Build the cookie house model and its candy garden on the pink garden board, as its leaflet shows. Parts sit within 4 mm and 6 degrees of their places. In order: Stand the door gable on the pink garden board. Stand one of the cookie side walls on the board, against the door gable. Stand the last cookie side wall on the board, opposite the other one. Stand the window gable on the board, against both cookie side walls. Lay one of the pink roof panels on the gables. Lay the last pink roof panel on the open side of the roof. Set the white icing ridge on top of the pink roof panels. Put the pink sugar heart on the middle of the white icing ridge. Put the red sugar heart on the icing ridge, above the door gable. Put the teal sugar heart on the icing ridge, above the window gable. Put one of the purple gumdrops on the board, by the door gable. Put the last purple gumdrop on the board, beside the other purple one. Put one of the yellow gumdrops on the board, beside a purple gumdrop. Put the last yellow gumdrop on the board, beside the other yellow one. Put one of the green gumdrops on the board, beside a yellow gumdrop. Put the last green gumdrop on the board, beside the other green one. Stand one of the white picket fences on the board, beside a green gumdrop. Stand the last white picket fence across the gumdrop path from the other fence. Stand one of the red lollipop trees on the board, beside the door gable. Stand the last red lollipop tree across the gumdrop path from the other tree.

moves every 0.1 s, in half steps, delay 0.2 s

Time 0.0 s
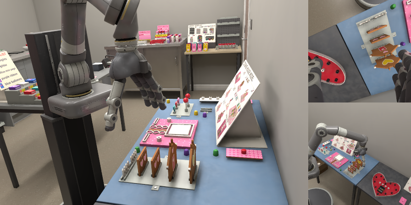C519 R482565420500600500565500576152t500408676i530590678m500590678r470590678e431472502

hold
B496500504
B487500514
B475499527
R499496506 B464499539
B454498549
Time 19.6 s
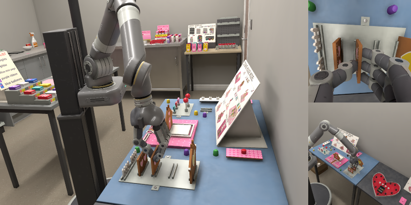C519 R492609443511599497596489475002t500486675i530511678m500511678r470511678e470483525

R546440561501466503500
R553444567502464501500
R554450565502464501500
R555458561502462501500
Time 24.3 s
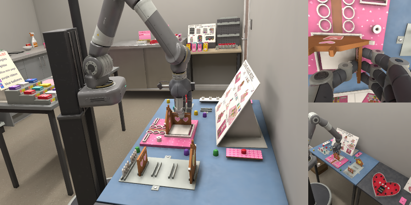C519 R523612523503599512527488595002t500486675i530511678m500511678r470511678e465471551

R500500500t500510496i500494498m500494498r500495498
Rt500504498i500498499m500498499r500498499
Rt500499500i500501500m500501500r500501500
Rt500498500i500502500m500502500r500502500
Rt500497500i500503500m500503500r500503500
Rt500496500i500504500m500504500r500504500
Rt500494500i500507500m500507500r500506500
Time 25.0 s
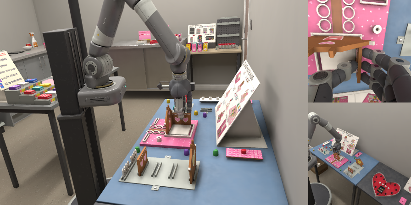C519 R523612523503599512527488595008t500483675i530513678m500513678r470514678e466471551

Rt500496500
hold
Rr500502500
hold
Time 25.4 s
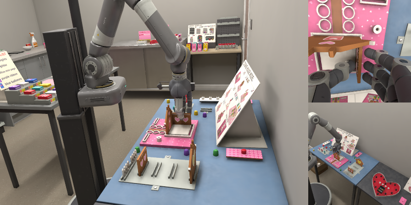C519 R523612523503599512527488595018t500478676i530520678m500520678r470519678e466471551

hold
R500482500
R497464496500502500500
R491452487500512500500
R483448474500522500500
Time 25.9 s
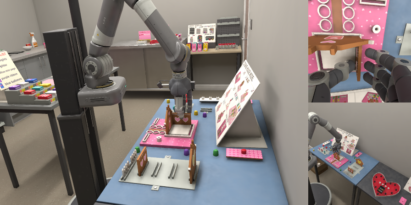C519 R523609522503599512528488595018t500478676i530520678m500520678r470520678e463470552

R478444463500530500500
R473442459500534500500
R472444456500536500500
R471448453499536502500
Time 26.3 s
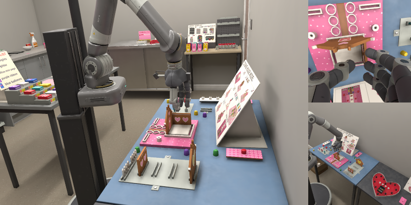C519 R518596515506599511548488587018t500478676i530520678m500520678r470520678e453466554

R468454450501536503500
R466462446502536501500
R462472440500536500500
R462480436499536502500
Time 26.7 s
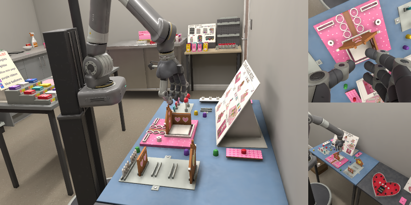C519 R511586504509599509570487570018t500478676i530520678m500520678r470520678e446464555

R456490429499538502500
R452502422499536502500
R449510416499536502500
R449518415500536500500
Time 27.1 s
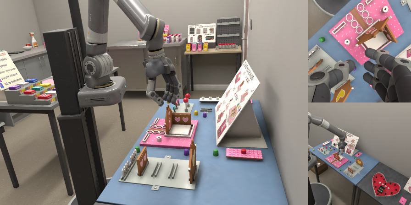C519 R500583486510599506589488544018t500478676i530520678m500520678r470520678e445464552

R451526415498536499500
R454532419497536501500
R459536428497536501500
R464540430497536501500
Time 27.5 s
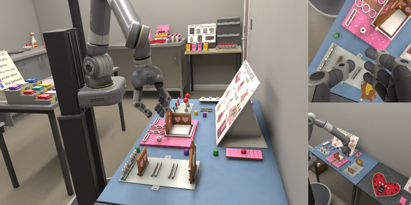C519 R491589469511599503597488521018t500478676i530520678m500520678r470520678e451467544

R468546436499536502500
R473550441498536499500
R477550445498536499500
R481546451497532501500
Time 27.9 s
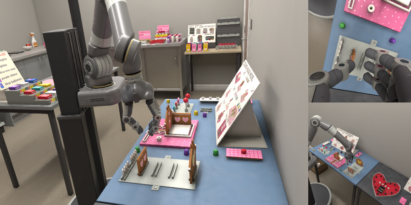C519 R483600453511599500599489490018t500478676i530520678m500520678r470520678e458473533

R486540465497524501500
R490532478498516499500
R494518489
hold
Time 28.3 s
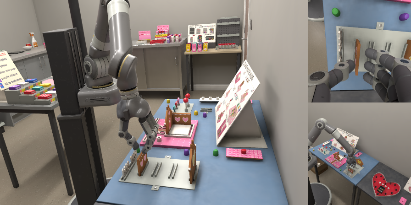C519 R480608446510599498596490474018t500478676i530520678m500520678r470520678e463479525

hold
hold
hold
R500518500
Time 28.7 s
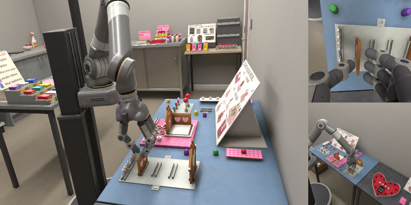C519 R480609445511599497596489474018t500478676i530520678m500520678r470520678e463479525

R502536501501502503500e521518488
R502540501e522520486
R503532499
R498518499
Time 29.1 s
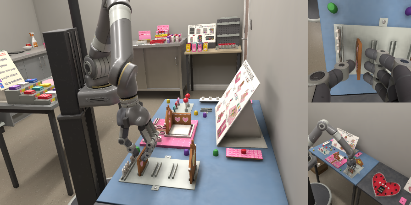C519 R480615445509600498596490473018t500478676i530520678m500520678r470520678e466482522

hold
hold
hold
Rt500503500i500496500m500496500r500496500
Rt500504500i500495500m500495500r500495500
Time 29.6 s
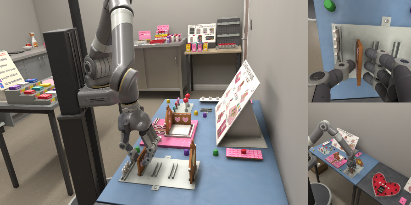C519 R480617445509600497596490473018t500478676i530520678m500520678r470520678e466483521

Ri500495500m500495500
Rt500504500i500495500m500495500r500495500
Rt500504500i500495500m500495500r500495500
Rt500504500i500495500m500495500r500495500
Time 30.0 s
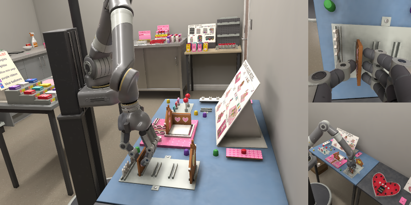C519 R480617445509600497596490473009t500482675i530514678m500515678r470515678e466483521

Rt500504500i500495500m500495500r500495500
Rt500501500i500499500m500499500r500499500
Rt500506497i500498498m500497498r500498498
Rt500511495i500495497m500495497r500495497
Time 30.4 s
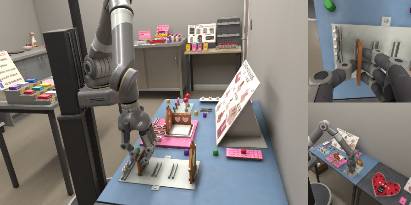C519 R480617445509600497596490473004t500484676i530511678m500511679r470511678e466483521

R500498500t500514494i500493497m500493497r500493497
R499482502
R501464503500498500500m500493497
R507462508500490500500i500493497
R515466516500482500500
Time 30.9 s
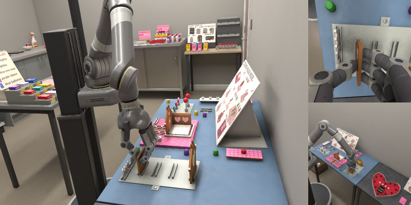C519 R480612446510600497596490475002t500485675i530511678m500511678r470511678e465481523

R522470524500474500500
R528470531500468500500
R533472533500464500500
R535474534500464500500
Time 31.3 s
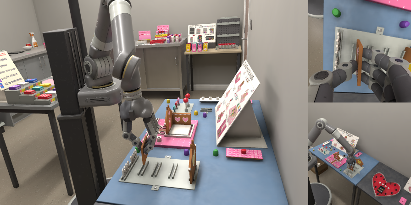C519 R486605452510599499599490496002t500485675i530510678m500511678r470511678e462477528

R536478532502464501500
R541480530502462501500
R551482528500464500500
R561486526500464500500
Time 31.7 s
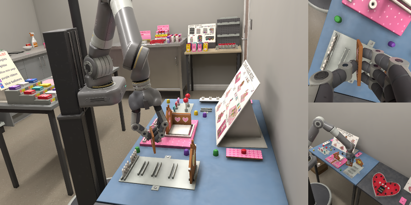C519 R494600459510600502596490524002t500485675i530510678m500511678r470511678e460474533

R570490524502464501500
R577494520502464501500
R583498521501464498500
R579498524501464498500
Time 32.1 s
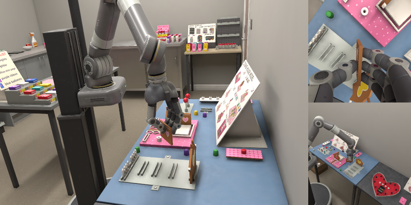C519 R510598464508600505586490550002t500485675i530510678m500511678r470511678e464476533

R563498532500464500500
R544496538500464500500e514502513
R526492548501464498500
R510490553499464497500
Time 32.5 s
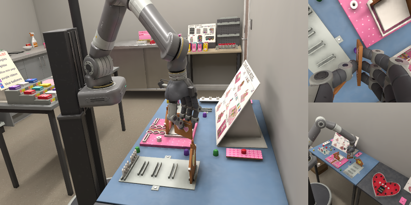C519 R522598470507600507571490570002t500485675i530510678m500511678r470511678e469478534

R494490559498464499500
R484492563500464500500
R479502563502464501500
R478516561502468501500
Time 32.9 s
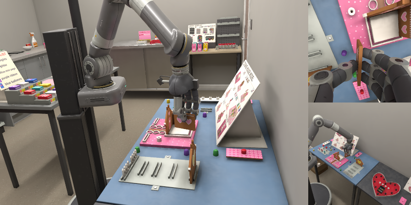C519 R522596483505600508548490587002t500485675i530510678m500511678r470511678e464473540

R481536551502474501500
R484552539500480500500
R490552522500488500500
R494542508
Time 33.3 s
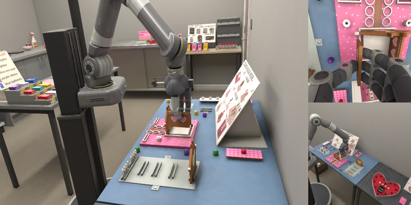C519 R518604495503600509529490595002t500485675i530510678m500511678r470511678e462472542

R497524501
hold
hold
hold
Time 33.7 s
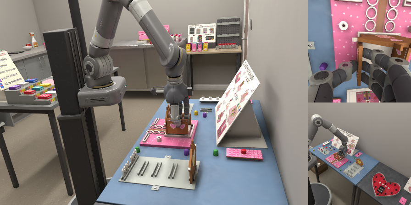C519 R517610496503599510527490596002t500485675i530510678m500511678r470511678e464473540

R499500502
R500500504
R502500510
R503502512
R502502510502500501500
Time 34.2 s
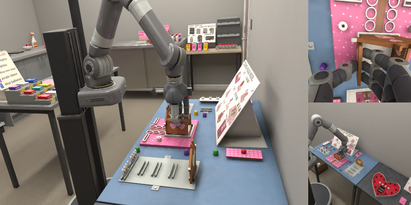C519 R517610496503599510527490596002t500485675i530510678m500511678r470511678e464473541

R500504504
R499508502
R499512502
R499512502
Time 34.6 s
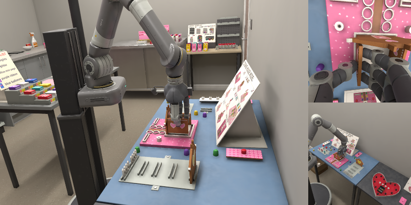C519 R517611498503599510527489596002t500485675i530510678m500511678r470511678e465473540

R497510501
R497510501
R498510499
R498508499
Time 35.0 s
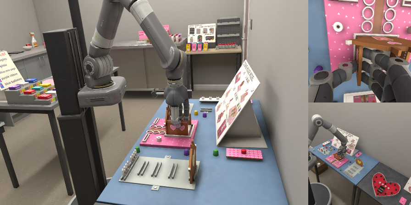C519 R517613498502599510527489596002t500485675i530510678m500511678r470511678e466474539

hold
hold
R500500500t500511495i500495498m500494498r500494498
Rt500505498i500498499m500498499r500497499
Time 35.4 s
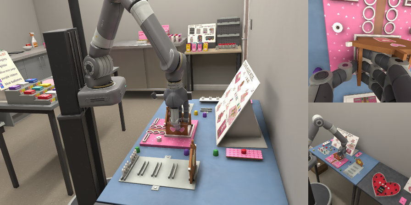C519 R517615498503599510527489596002t500485675i530511678m500511678r470511678e466475539

Rt500499500i500501500m500501500r500501500
Rt500498500i500502500m500502500r500502500
Rt500497500i500503500m500503500r500503500
Rt500496500i500504500m500504500r500504500
Rt500494500i500507500m500507500r500506500
Rt500496500
Rr500504500
